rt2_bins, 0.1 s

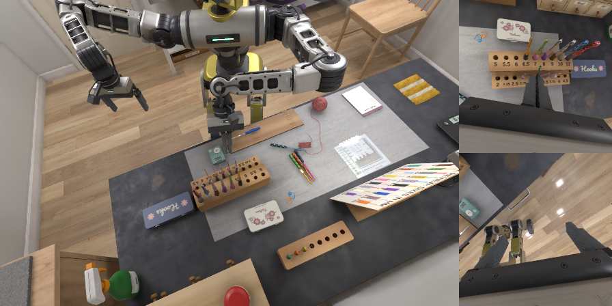R 323 -336 254, 0 0 -100, 0 -100 0, 110. L 462 22 197, 54 3 -84, 19 -98 9, 3. Base. Camera 822 113 835, -47 -12 -87, -6 99 -10

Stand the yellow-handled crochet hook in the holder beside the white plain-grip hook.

0 128 128 128 128 128 128 0 133 109 128 134 108 123 255 128 128 128
